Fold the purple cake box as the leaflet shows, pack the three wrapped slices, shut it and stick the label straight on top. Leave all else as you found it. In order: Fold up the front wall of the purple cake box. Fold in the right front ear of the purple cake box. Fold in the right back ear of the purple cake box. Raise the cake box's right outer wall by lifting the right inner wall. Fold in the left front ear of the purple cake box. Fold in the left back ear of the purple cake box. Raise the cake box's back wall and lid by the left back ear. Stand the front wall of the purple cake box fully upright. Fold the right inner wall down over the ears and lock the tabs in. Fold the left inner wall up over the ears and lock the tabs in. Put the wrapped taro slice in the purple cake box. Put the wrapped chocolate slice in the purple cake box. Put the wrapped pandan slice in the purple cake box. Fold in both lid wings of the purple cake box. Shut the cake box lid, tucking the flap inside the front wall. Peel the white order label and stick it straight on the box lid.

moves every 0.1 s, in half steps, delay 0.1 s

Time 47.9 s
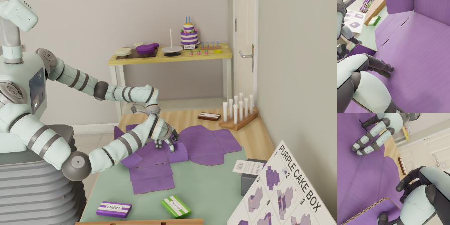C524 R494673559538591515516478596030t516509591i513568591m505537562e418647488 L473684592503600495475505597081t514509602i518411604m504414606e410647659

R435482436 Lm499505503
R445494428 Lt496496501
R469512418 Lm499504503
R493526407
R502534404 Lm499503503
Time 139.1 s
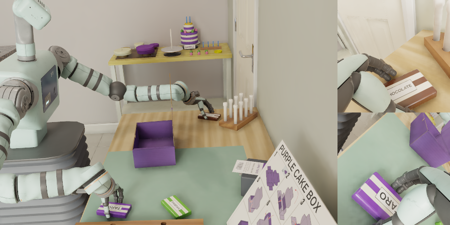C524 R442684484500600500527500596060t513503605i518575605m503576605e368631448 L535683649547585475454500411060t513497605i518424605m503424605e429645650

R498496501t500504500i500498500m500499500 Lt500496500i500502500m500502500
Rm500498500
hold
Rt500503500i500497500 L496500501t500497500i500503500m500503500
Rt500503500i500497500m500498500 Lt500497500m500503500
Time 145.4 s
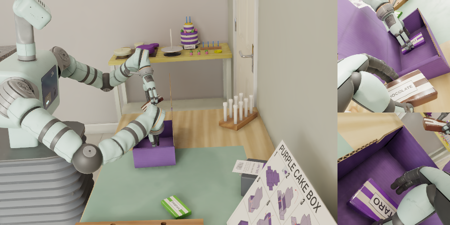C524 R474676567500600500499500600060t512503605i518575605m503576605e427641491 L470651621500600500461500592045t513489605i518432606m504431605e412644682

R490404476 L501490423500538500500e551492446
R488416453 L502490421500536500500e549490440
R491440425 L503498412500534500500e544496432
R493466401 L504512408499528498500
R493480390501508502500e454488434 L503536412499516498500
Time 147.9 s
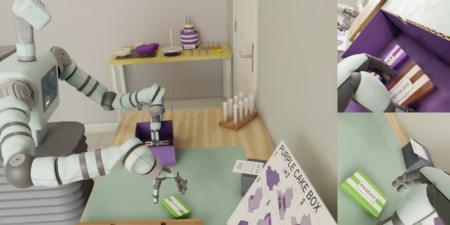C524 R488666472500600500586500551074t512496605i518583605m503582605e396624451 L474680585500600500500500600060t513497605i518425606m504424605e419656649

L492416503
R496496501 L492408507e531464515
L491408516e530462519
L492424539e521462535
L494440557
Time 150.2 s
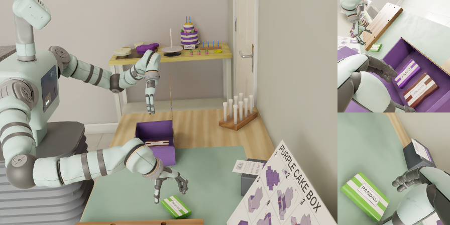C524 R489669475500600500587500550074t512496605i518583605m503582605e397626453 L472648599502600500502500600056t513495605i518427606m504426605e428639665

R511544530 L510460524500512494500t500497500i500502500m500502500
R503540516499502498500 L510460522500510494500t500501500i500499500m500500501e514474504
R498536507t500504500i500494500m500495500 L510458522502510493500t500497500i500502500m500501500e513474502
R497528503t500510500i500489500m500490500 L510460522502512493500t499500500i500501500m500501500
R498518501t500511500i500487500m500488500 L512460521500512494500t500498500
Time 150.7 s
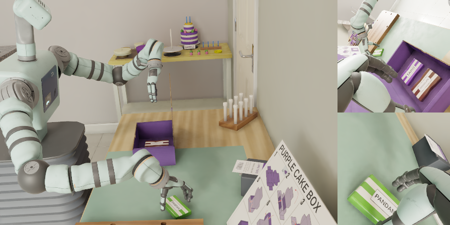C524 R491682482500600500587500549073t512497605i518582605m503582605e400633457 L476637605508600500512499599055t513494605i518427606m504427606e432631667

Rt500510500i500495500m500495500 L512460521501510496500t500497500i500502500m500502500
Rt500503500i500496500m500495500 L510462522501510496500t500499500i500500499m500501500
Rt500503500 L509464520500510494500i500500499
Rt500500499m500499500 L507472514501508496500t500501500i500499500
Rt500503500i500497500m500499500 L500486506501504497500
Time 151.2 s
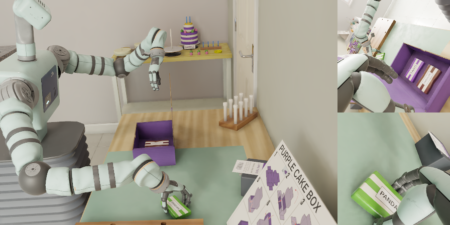C524 R491684482500600500587500549051t513507605i518571605m503571605e400635458 L480627611513599500523497597051t513492605i518429605m504429605e435623670

Rt500503500i500497500m500499500
Rt500504500i500496500m500498500
L499498503
Rt500503500i500497500m500498500
R499488503t500503500i500497500m500498500
R499470503
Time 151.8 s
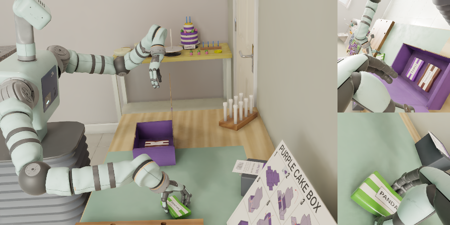C524 R491684482500600500587500549046t513510605i518568605m503569605e400635458 L480626611514599500524497597052t513493605i518428605m504429605e435621670

R495456504500498500500t500502500
R491448510500496500500m500498500
R487438524500492500500
R480422539500486500500t500501500
R471414550500482500500
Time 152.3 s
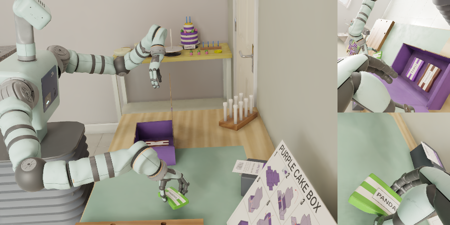C524 R490673484500600500586500552044t512510605i518566605m503567606e400629455 L480626611514599500524496597052t513493605i518428605m504429605e435621670

R469412557501480502500
R465420563501476502500
R462434573502472499500
R459454582502470499500
R460478592501466502500
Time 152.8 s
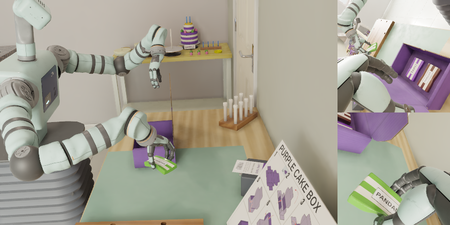C524 R481652500501600500573500568044t512510605i518566605m503567606e400619452 L480626611514599500524496597052t513493605i518428605m504429605e435621670

R467494600501466502500
R477500603503466501500
R486500605502466499500e556530546
R491498607500468500500e563530554
R495496606500470500500
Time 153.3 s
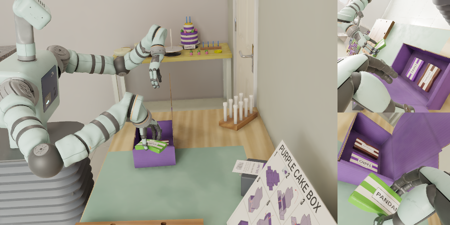C524 R474650527500600500548500588044t512510605i518566605m503567606e411622459 L480626611514599500524496597052t513493605i518428605m504429605e435621670

R496498605502470499500
R495498606502470499500
R494498604500468500500
R495498601502470499500
R496498599502472499500
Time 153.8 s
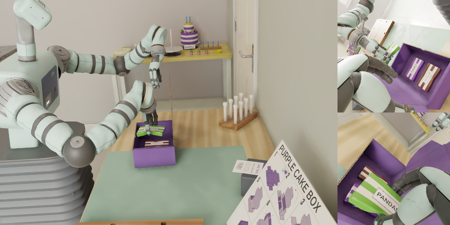C524 R473650557500600500520501598044t512510605i518566605m503567606e428626478 L480626612514599500524496597052t513493605i518428605m504429605e435621670

R496498586502474499500
R496496563502482499500e523506560
R495498535499490498500
R496496512
R496496501502500499500
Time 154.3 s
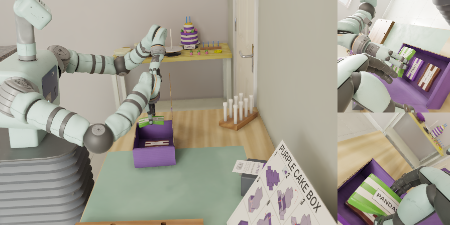C524 R472651577500600500499500600044t512510605i518566605m503567606e437627495 L480626612514599500524497597052t513493605i518428605m504429605e435621670

hold
hold
hold
L497496499
R499498496 L497496497
R498498494
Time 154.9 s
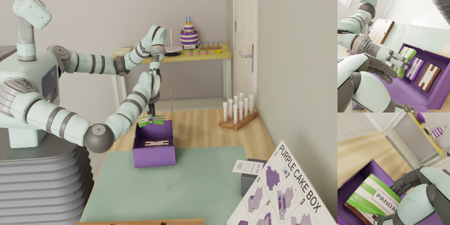C524 R472651577500600500499500600044t512510605i518566605m503567606e437627495 L480626612514599500524497597052t513493605i518428605m504429605e435621670

hold
hold
hold
R500530500
R503566501498498501500
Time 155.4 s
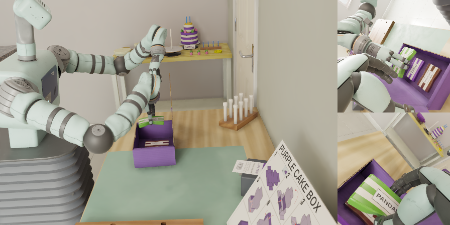C524 R472652577500600500499500600044t512510605i518566605m503567606e437627495 L480626611514599500524497597052t513493605i518428605m504429605e435621670

R504586501
R506590498
R504574499
R502552499
R500536500
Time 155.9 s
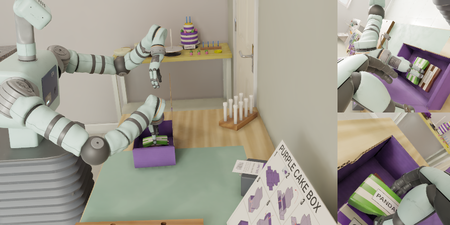C524 R474674577499600500498500600044t512510605i518566605m503567606e432638498 L480626611514599500524497597052t513493605i518428605m504429605e435621670

R499526498
R500512500t500499500i500502500m500502500
Rt500496500i500506500m500506500
Rt500494500i500509500m500508500
R497496499t500494500
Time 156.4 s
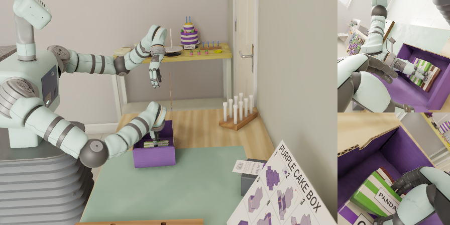C524 R474680577500600500498500600049t512508605i518569605m503570606e430641499 L480626611514599500524497597052t513493605i518428605m504429605e435621670

hold
hold
Ri500501500
R497494499
R496474499
R494448500
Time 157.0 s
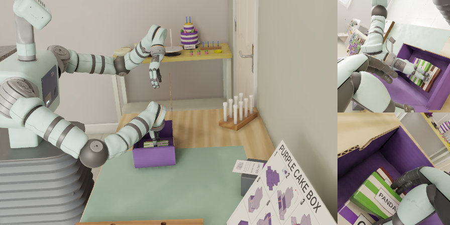C524 R474679577500600500498500600060t512503605i518575605m503575606e430641499 L480626611514599500524497597052t513493605i518428605m504429605e435621670

R491420499e518468492
R492400494t500502500i500498500m500497500
R495396480500496500500t500504500i500496500
R500398464500494500500
R503402448500490500500i500498500
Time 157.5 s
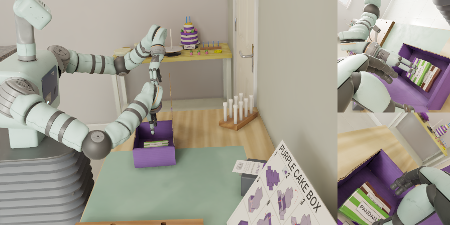C524 R473658575500600500497500600057t513504605i518574605m503573606e435631494 L480626611514599500524497597052t513493605i518428605m504429605e435621670

R508410438500488500500t500503500i500498500m500498500
R513420428501486496500t501500500i500499500m500499500
R516428418499482492500t500503500i500497500m500498500
R519438415498480488500t500500499i500501500m500501500
R520450417497480486500t499500500i500501500
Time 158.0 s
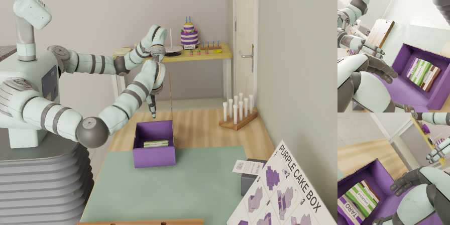C524 R476634557504600500485501599051t513507605i518571605m503571606e436615483 L480626611514599500524497597052t513493605i518428605m504429605e435621670

R517462433498484488500t500499500m500501500
R511474454499490492500
R505486477499494496500
hold
hold
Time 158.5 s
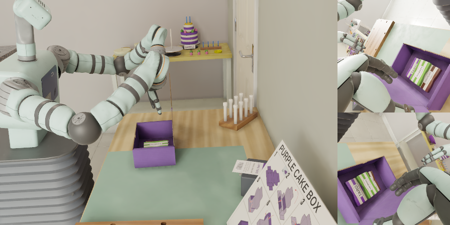C524 R481626542514599500473503596052t513507605i518572605m503572606e433609477 L480626611514599500524497597052t513493605i518428605m504429605e435621670

hold
hold
R515502505498490501500 L514500493502510499500
R534506512498480501500 L534502488503522501500
R550508516496472501500 L548506485503530503500
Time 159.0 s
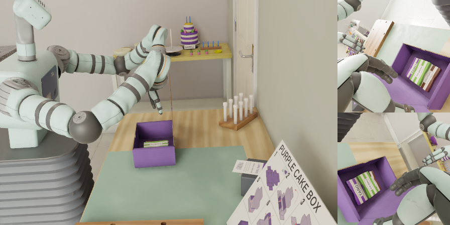C524 R482626542513599500469504595052t513507605i518572605m503572606e434609479 L482626611514599500527496596052t513493605i518428605m504429605e436620668

R555514519496470501500 L553514482505532502500
R537544515496478499500 L538540487504522501500e518502441
R513572506497492499500 L516566492502510499500e499538462
R496556499501510502500 L497556497498492501500e490544489
R487526498504526505500e487534488 L487532500497476503500e485538505
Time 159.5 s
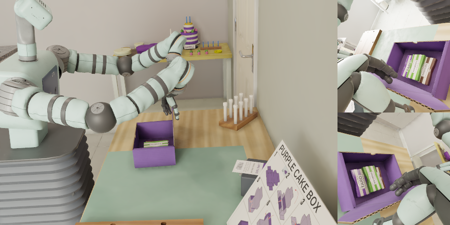C524 R494637546512599500451506587052t513507605i518572605m503572606e441610493 L493636607511599500548495588052t513493605i518428605m504429605e442619655

R484508501504534505500e485528482 L485512501498468505500e485530512
R486500503502534506500 L487500498498466505500e488524513
R491496503502534506500 L489496498498464505500
R491496503504536505500 L490498497498464505500
R489496504503536503500 L490496495498464505500
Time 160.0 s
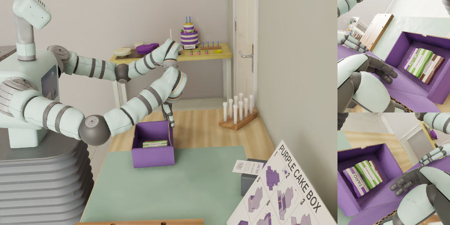C524 R491641546506600500478502598053t512507604i518572605m504572606e437616487 L490640607507600500521498598052t512493605i518428605m504429605e437627659

R487496506501536504500 L487496494498464505500t502499500
R488496508502534506500t503501500 L487496494498466505500m499499500
R488496513502532506500m499500499 L488496489498468505500t503499500
R482498521500524506500 L482498479498476507500
R474498530500510506500t504502500 L475498471501488508500
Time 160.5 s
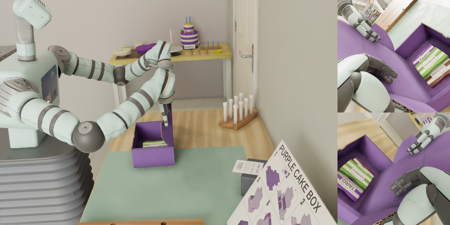C524 R488640548502600500511500599052t511506604i518572605m504571605e433618481 L487640605502600500488500599053t511494604i518428605m504429605e434631663

R477498525501492504500 L477500476500506506500t503497500
R482500515501478502500 L482500485499522503500t503496500m499499500e507502483
R488500508501478502500t502505500 L487500492500524500500t501495500i500502500m500501500e507502483
R491500505501484502500 L490498495500518500500t501490500i500505500m500503500
R493498505500490500500t502507501m500500501 Lt500486500i500508500m501505500
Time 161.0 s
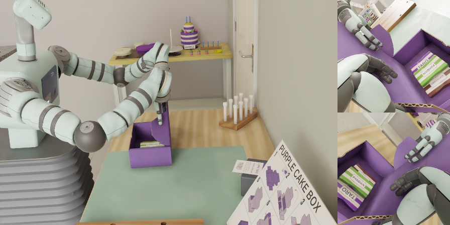C524 R483641553498600500504500600055t513504604i518572605m503572605e434619483 L483641600498600500495500600056t513496604i518428605m503428605e434632661

Rt501507501 Lt500496500i500499500m500499500
R496496501t501508501 Li500496500m500498500
Rt500503500i500497500m500497500 Li500503500m500503500
Rt499500500i500495500m500495500 Lt501498500i500505500
Rm500495500 Lt501498500i500505500m500505500
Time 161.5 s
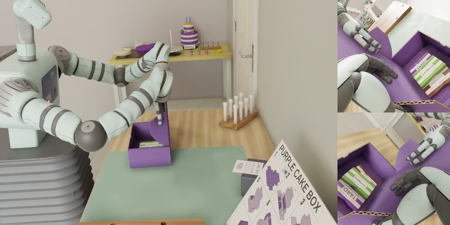C524 R482641553498600500500500600053t514505605i518571605m503571606e435618483 L482641599498600500498500600053t512496604i518430605m503430605e434632661

Ri500495500m500495500 Li500505500m500505500
Rt500501500i500495500m500494500 Li500505500m500505500
Rt501500500i500495500m500494500 Li500505500m500505500
Ri500495500m500494500 Li500506500m500505500
Rt501501500i500495500m500494500 Li500506500m500505500
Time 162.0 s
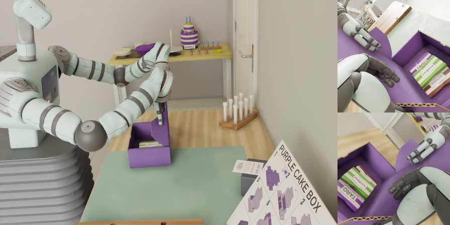C524 R482641553498600500500500600049t512502604i518563605m503563606e435618483 L482641599498600500499500600046t512497604i518439605m503438605e434632661

Ri500495500m500494500 Li500506500m500505500
Ri500495500m500494500 Li500506500m500505500
Ri500494500m500494500 Li500506500m500505500
Ri500494500m500494500 Li500506500m500505500
Ri500494500m500494500 Li500506500m500505500
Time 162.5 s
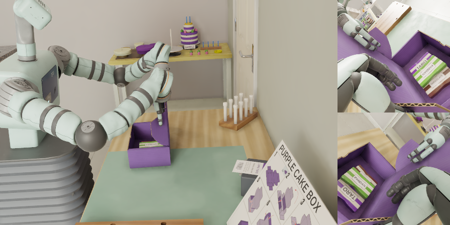C524 R482641553498600500499500600042t512501604i518556605m503554606e435619483 L482641599498600500499500600037t512497604i518448606m503445605e435632661

Ri500494500m500494500 Li500506500m500505500
Ri500494500m500494500 Li500506500m500505500
Ri500494500m500494500 Li500505500m500505500
Ri500494499m500495499 Li500504499m500505500
Rt500504500m500499499 Lm500505499
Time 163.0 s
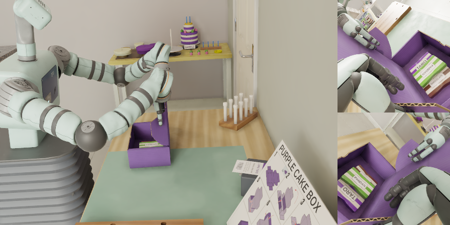C524 R482641553498600500499500600033t512501604i518547606m503545606e435619483 L482641599498600500499500600030t512496604i518456606m503453605e435632661

Rt501509501m500499499 Lt501493500i500503499m500500499
Rt501515500i499495497m500498498 Lt501488500i499505498m500501499
Rt501520499i499492496m501496498 Lt502482499i499509496m500502498
Lt502480498i499509496
Rt502519497i500492498m501493498 Lt502479498i499507497m500505499
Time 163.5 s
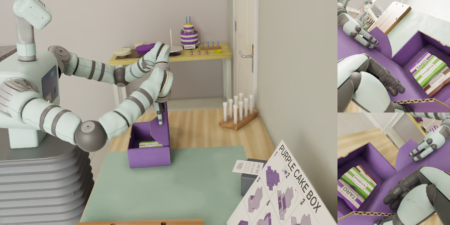C524 R482641553498600500499500600020t512508605i517540603m503541604e435619483 L482641600498600500499500600020t512492604i517463603m503456604e435632661

Rt502517497i500493499m500493499 Lt501482497i499506497m500506499
Ri499494499m500493500 Lt501485497m501506499
Rt501513498i499495498m500496500 Lt500487497m501506499
Rt501513498i499497499 Lt501486497m501505499
Rt501515497 Lt501486497
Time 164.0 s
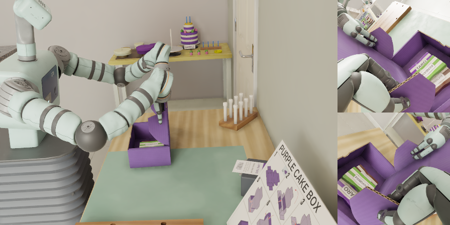C524 R482641553498600500499500600000t513519604i517531601m504533603e435619483 L482641600498600500499500600001t513480604i517469601m504464602e434632661

R496496501501500497500i500497498 L496498499499500498500t501486497
R486502503500500489500i500496498 L485502499500500487500
R475508502500500477500 L474506498500500477500
R466512501500500468500t500514496 L468512499500502468500
R464518500500500464500 L464518500498502465500
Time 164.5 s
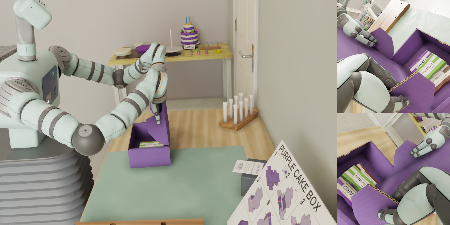C524 R480642553507600500500500600000t514521604i516531601m504533603e432621480 L480642599507600500499500600000t513479604i517468601m505467602e432635663

R465524502500500464500 L466524499500500464500e452564502
R467528503500500464500 L468528499500500464500i499505497e445568494
R471530502499500462500 L470530498499500462500
R471530502499498462500e447562489 L470530498499500462500
R471532502501498461500 L472532499499500462500
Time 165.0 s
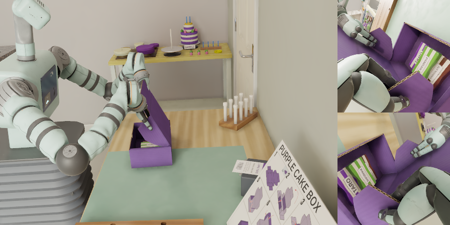C524 R472648553541591500500500600000t512521604i517532601m504533603e420632473 L472648599541591500499500600000t513479604i517468601m505467602e418652664

R473534503502500463500 L474534498500500464500t502487497
R475538502499500466500 L476538498499500466500
R479542501500500470500 L478540499500500470500i499506497
R484538501500500477500 L483538500500500477500e423538485
R488530502499500484500t503510498i500497498 L487530500500500483500t502490498i499504498e440526487
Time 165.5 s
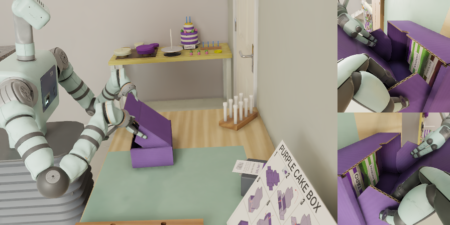C524 R466657553569572501499500600000t511521603i517532601m504533603e403649471 L466657599569572501499500600000t512479604i517468601m505467602e395668660

R492518503499500492500t501503500i500499500 L494518500t501497499i500501499
Rt501499500i500501500m500501500 Lt500501500i500499500m500499500
Rt501499500 Lm500498500
Rt501499499i500502501m500503500 L497498499500500500500t501501500i500498501m501497500
Rt501499499i500503501m500503500 Lt501501500i500497502m501497501
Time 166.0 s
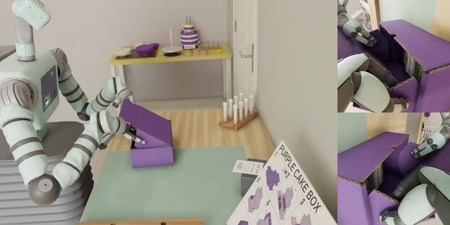C524 R465661553575567500500500600002t510518604i516533601m504533603e397654472 L464661599574567501499500600002t511482604i517468601m505466602e387671659

Rt501496500i500508502m501509501 Lt501503500i501489502m502489502
Rt502493501i500519503m501518502 L498498501t501506500i501480502m502481503
Rt502493501m500515502 Lt501506500i501481502m500484502
Rt502496501i501516502m499515502 Li501484502m498489501
Rt501501501i501509501 Lt501500500i500492501m498493501
